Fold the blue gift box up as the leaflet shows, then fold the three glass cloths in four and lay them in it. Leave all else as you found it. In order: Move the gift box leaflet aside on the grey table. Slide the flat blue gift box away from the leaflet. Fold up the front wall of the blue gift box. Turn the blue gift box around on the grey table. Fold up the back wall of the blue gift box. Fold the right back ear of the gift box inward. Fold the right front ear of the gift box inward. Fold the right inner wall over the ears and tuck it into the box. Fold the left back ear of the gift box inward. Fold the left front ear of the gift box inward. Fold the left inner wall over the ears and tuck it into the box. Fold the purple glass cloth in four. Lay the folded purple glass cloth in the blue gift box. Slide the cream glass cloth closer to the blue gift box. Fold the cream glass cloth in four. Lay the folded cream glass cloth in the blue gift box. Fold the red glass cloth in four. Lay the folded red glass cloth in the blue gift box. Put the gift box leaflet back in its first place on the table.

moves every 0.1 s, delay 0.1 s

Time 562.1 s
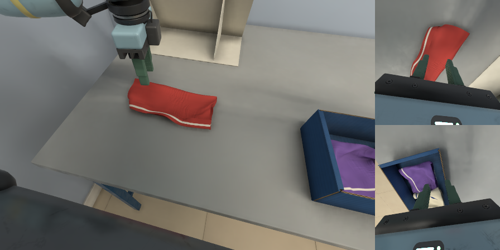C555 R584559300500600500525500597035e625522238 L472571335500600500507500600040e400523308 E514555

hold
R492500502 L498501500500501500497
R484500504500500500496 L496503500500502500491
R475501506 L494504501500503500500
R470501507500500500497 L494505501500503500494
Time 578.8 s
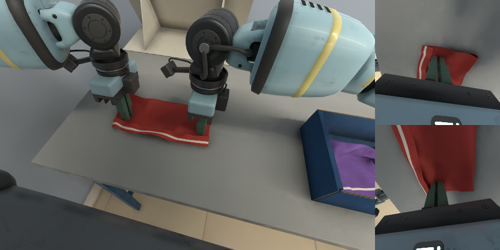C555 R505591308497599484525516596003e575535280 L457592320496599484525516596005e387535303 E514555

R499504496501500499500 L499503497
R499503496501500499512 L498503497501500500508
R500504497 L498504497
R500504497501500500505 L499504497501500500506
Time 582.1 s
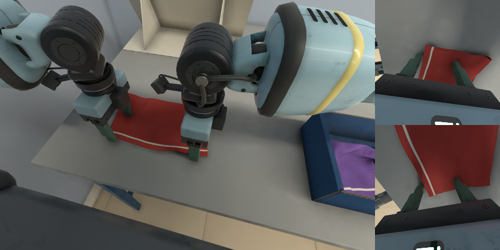C555 R503591299500600497525503597068e577532279 L455591312499600497525503597068e380535298 E514555

R502491494501500500500 L495492496
R503495491501500500488 L492496493501499500488
R503498489 L491498492
R503501489500500500495 L491500492500500500495
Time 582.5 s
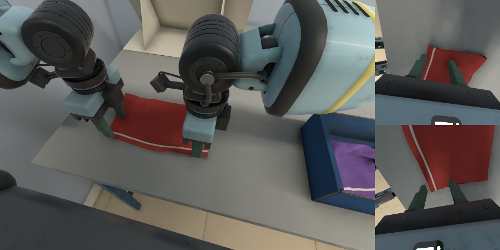C555 R504588297500600499524501597045e579530278 L453588310500600499524501597044e377534296 E514555

R503505491 L492504493
R502508493 L494508495
R501508496 L497509497
R500506499 L499507499
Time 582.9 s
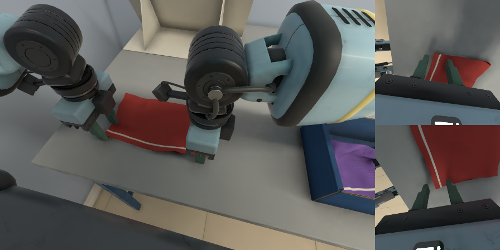C555 R505589293500600499524501597040e580531278 L449589308500600500524500597039e374535293 E514555

R500504500
hold
L500500500
hold
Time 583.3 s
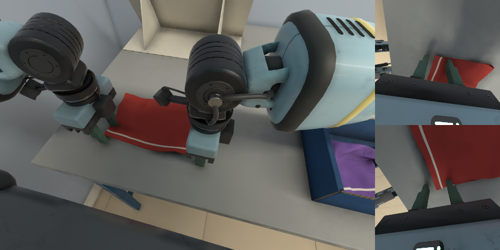C555 R505591292500600499524501597040e581532278 L449591307500600499524501597039e373536292 E514555

hold
L500501500
R500502500 L500502500
R500503500 L500503500
R500503500 L500503500
R500504500 L500503501
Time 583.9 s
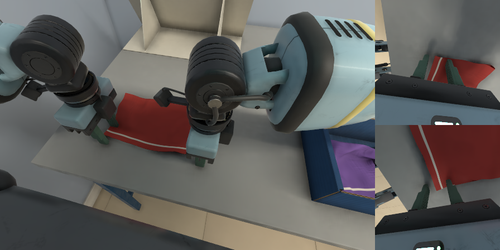C555 R505592292500600499524501597040e581532278 L449592307500600499524501597039e373537292 E514555

R501504501 L500504502
R501503502500500500495 L500504502500500500495
R501503503 L501504503
R501503503499500500495 L501504503499500501496
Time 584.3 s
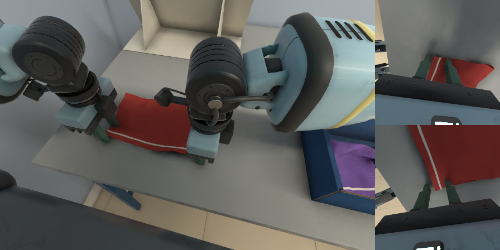C555 R505592293500600500524500597035e581532278 L449592308500600500524500597034e373537293 E514555

R501503503 L500503503
R501503503499500500495 L500503502499500500494
R501504503 L500503503
R501504502499500500495 L500503502499500500496
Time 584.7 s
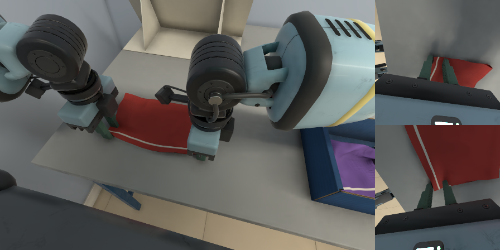C555 R505592294500600500524500597025e581532278 L449592309500600500524500597023e374537293 E514555

R501503503 L501503503
R501503503499500500495 L501503503499500500495
R501504503
R501503502499500500495 L500503502500500500496
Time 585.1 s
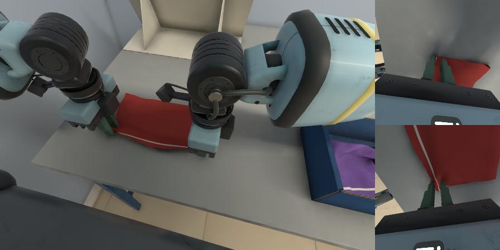C555 R506592295500600500524500597015e581532278 L450592310500600500524500597014e374537294 E514555

R501503503 L500504503
R501504503500500499497 L500503503499500500496
R501504503 L501503503
R501503502499500500495 L501503502499500500495
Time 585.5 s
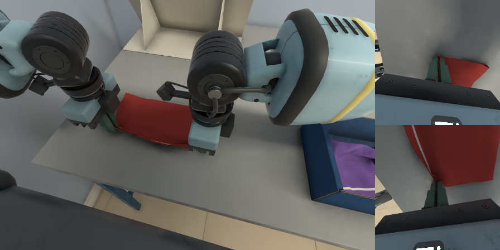C555 R506592296500600500524500597003e581532278 L450592311500600500524500597004e375537294 E514555

R501503502 L500504502
L500503501
hold
R501504501
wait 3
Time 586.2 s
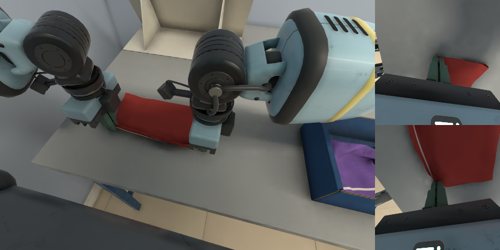C555 R506592297499600499525501597002e581533278 L450592312500600499524501597002e375537294 E514555

R501503500
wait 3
R501499502 L500499502
R501495504500500499500 L501495503
R501489505501500499500 L502488505501500500500
R501485505 L502484506
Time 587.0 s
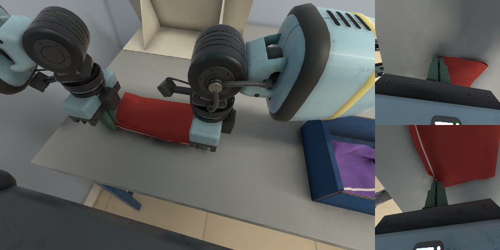C555 R506590298500600499524501597002e581532278 L450591312500600499524501597002e375537294 E514555

R502483506502500500500 L501483506502500500500
R502483507502500499500 L501483507502500500500
R501484507502500499500 L502483507502500500500
R501485507502500499500 L502484507502500499500
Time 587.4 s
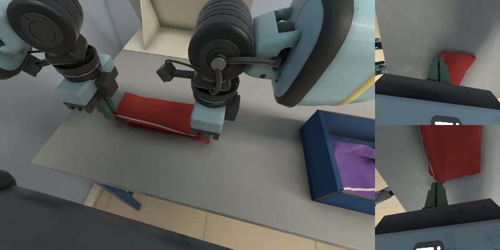C555 R507583300501600502524498597002e581528278 L451583315500600502524498597002e376534295 E514555

R502487506502500500500 L502487506503500499500
R501491504502500500500 L501491504
hold
L500499501
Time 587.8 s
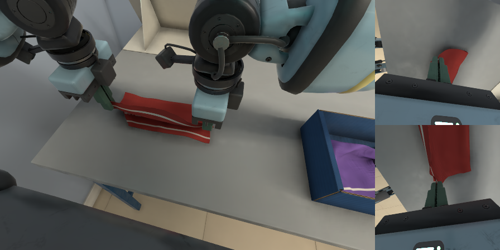C555 R508578303502600505524495597002e580525277 L452578318501600505524495597002e377532295 E514555

hold
R500500500
hold
R500499501 L500499500
R501496504501500500500 L501496503502500500500
R502491507503500499500 L501491507503500499500
R503486510505500499500 L502486511504500499500
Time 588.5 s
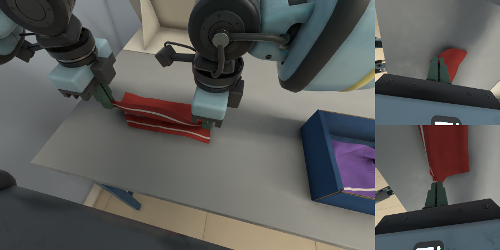C555 R508577303502600505524494597002e580524277 L452577318501600506524494597002e377532295 E514555

R504483513505500499500 L502483514505500499500
R505483515505500498500e499494499 L503483515506500499500e503491501
R505483516506500498500e498487497 L503484516506500499500e502491502
R504485517505500499500 L504484517505500499500e503493502
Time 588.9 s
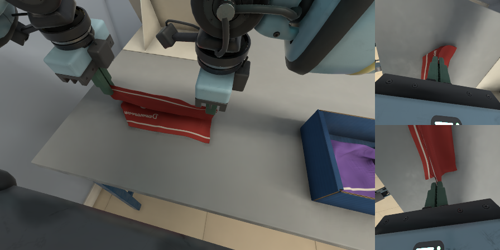C555 R509571309504599513524487596002e580521276 L453571324503599513524487596002e378529296 E514555

R505485518505500499500 L504485518504500499500
R505486519504500499500 L505487519504500499500
R505488520504500499500 L504489519504500499500
R504489520504500499500 L504488520504500499500
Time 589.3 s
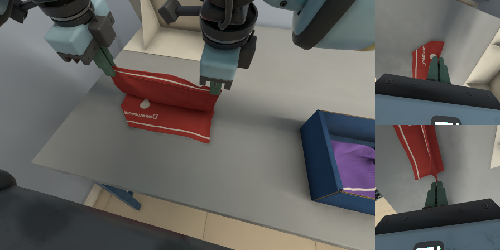C555 R512564317505598519524480595002e579516275 L455564332504598520524480595002e381527298 E514555

R504489519504500499500 L505488519504500499500
R504491515 L504491515503500499500
R503493510502500500500 L503494510
R501497505 L501497505501500500500
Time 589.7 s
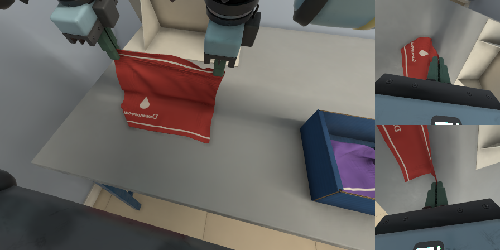C555 R513559325507597524524475594002e577515275 L457559340506597524524475594002e384525299 E514555

L500499502
R500500500
hold
hold
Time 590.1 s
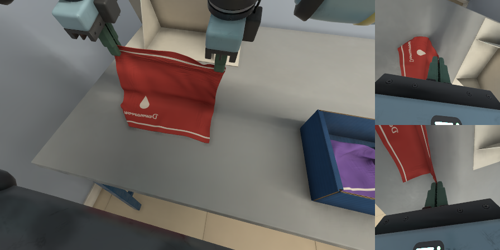C555 R514559326506597525524474594002e577514275 L457558341506597525524474594002e385525300 E514555

hold
hold
hold
R500494500499500500500 L500493500499500500500
R500486500498500500500 L500486500498500500500
